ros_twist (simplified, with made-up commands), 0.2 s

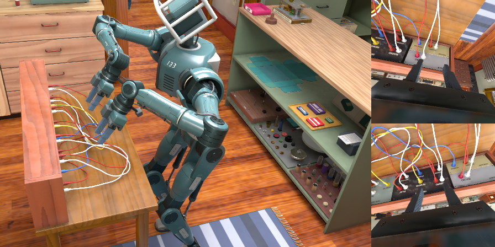R 458 92 1128, 57 1 -82, -1 100 1, 50. L 458 304 1128, 57 0 -82, 1 100 0, 50. Base. Camera 606 1405 1979, -32 -75 -58, -94 34 7

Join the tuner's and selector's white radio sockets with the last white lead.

finished: true
